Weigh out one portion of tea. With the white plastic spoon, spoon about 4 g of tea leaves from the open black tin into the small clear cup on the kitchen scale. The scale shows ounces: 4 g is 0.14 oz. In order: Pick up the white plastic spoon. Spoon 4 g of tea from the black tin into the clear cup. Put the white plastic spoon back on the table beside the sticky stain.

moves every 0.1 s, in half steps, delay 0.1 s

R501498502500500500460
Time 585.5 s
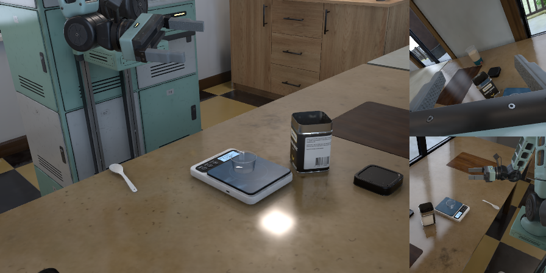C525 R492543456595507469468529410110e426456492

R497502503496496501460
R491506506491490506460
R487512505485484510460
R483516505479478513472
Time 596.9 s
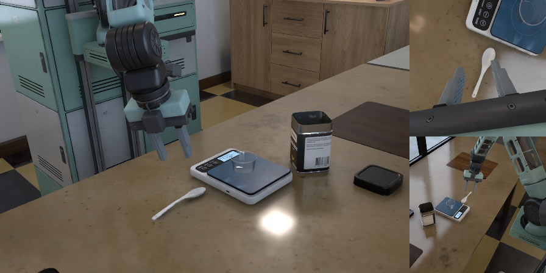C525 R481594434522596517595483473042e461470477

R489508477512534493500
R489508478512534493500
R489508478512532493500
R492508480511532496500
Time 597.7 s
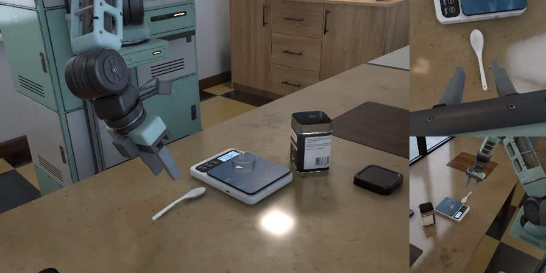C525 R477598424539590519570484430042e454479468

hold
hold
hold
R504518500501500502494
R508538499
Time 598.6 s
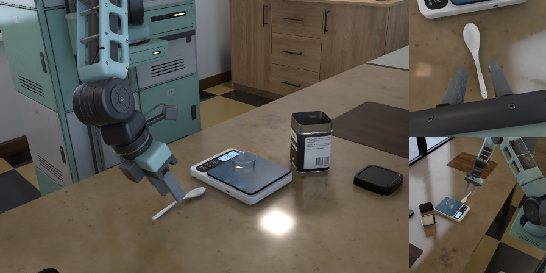C525 R479610423539590520568487428030e455488463

R501512502500500500494
R499502503
R499498503500500500497
hold
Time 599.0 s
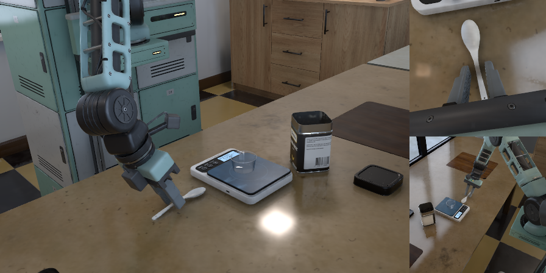C525 R480613423539590521568487428021e456491461

R501496502498500501494
R501496502
R501498502500500500495
hold
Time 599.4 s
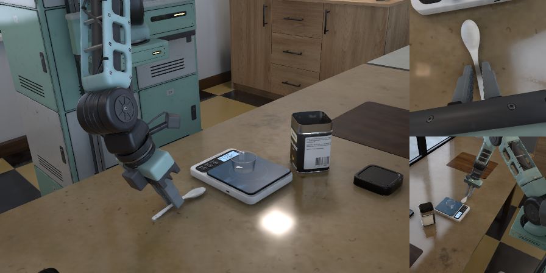C525 R480613423539590520568487428010e456491461

R499498503500500500497
hold
R501496502500500500497
hold
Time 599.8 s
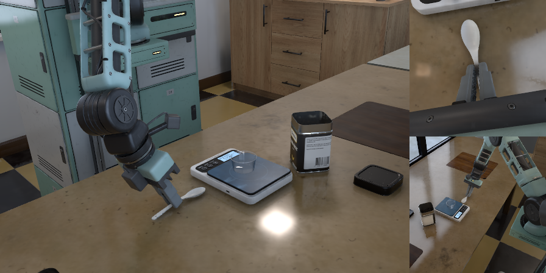C525 R479613423539590520568487428006e456491461

hold
R499498503
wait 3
R501474502
R501450502
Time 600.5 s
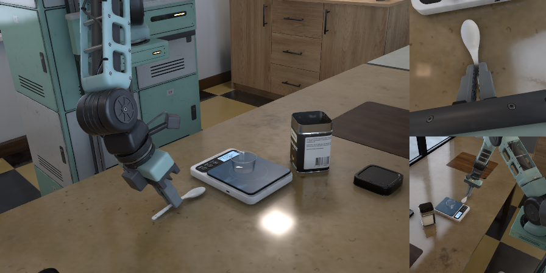C525 R479613423539590521568487428006e456491461

R508430503
R522424506
R549432511501502502500
R575446515503504503500
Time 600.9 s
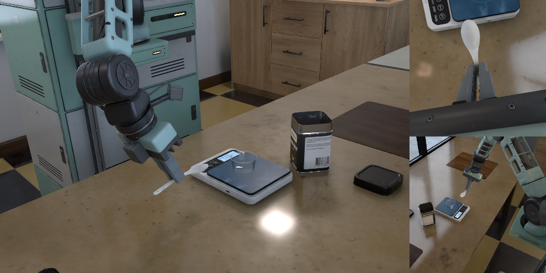C525 R483598423539590520568487428006e457482467

R591456518506506504500
R593462517504506505500
R593466517503504503500
R590466516503504503500
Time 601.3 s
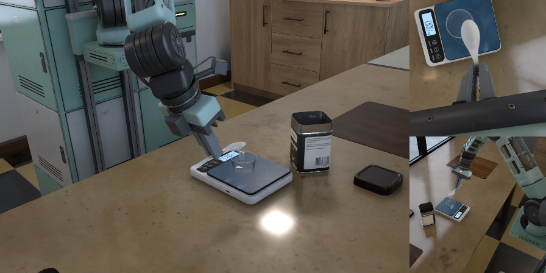C525 R503589427537591522565492425006e468477474

R590464516503506503500
R593462517503506503500
R593464517503504503500
R594464519505504502500
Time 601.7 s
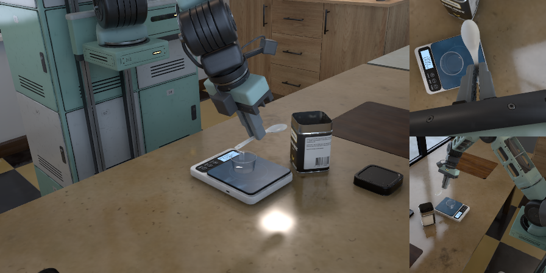C525 R523582430535591523563496422006e478476479

R588466517505506502500
R584468516503504503500
R568474514501504502500
R547480509
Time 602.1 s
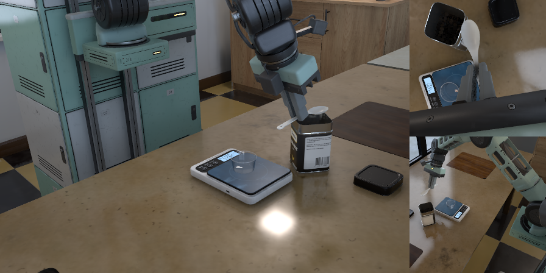C525 R542575433533591525560500420006e487477483

R521488505502502499500
hold
R499498503500500500500
hold
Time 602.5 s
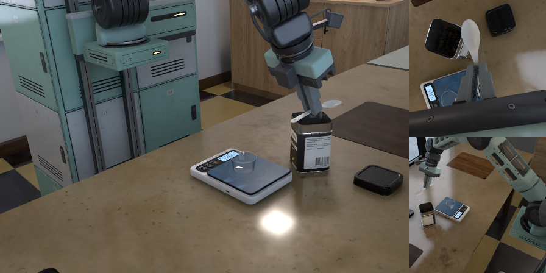C525 R546573434534591525559500419006e490478484

R499498503498500501500
R496496506494498507500
R494492511486496514500
R493490516480494521500
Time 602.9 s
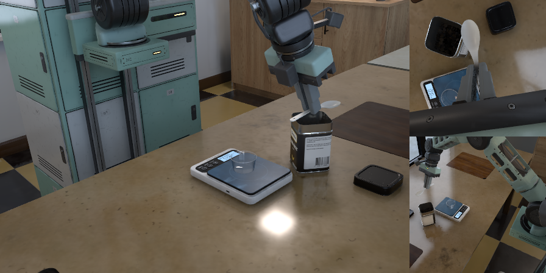C525 R546573435530593522560500420006e490478486

R492490518478492526500
R494488522477492529500
R496488523474492527500
R495490526474492527500
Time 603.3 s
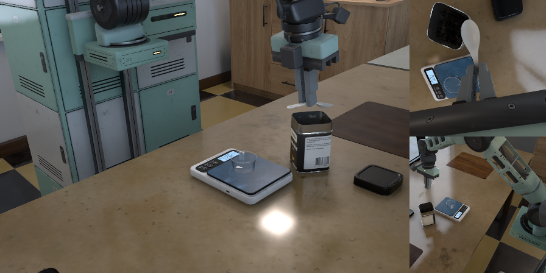C525 R544571438511599507565498424006e496473496

R494490524475492529500
R497490525477492529500
R500492526476492527500
R498496529474492527500e545510570
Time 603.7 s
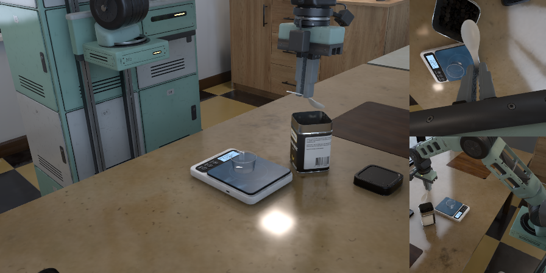C525 R544569443490599489569499428006e504471510

R498500529474494527500
R499514524477494524500
R498530516482496520500
R499544509486498514500
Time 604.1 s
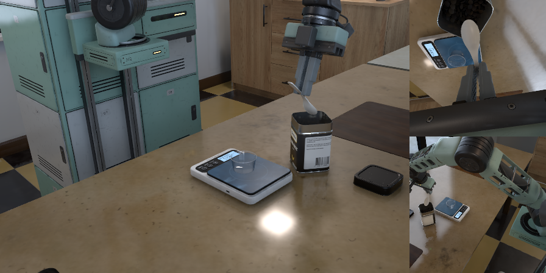C525 R543571449473592471573499432006e513474524

R500548506491500510500
R503540507
R509530512
R512522515
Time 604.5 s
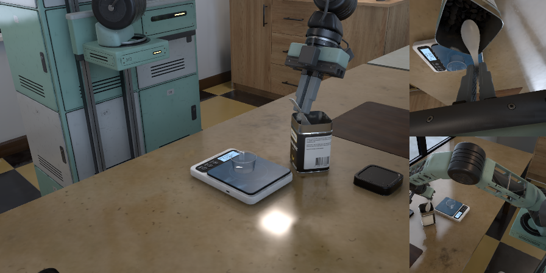C525 R544581450468588466573500432006e520482528

R510520515
R510518513
R510516513501500497500
R509510512506500493500
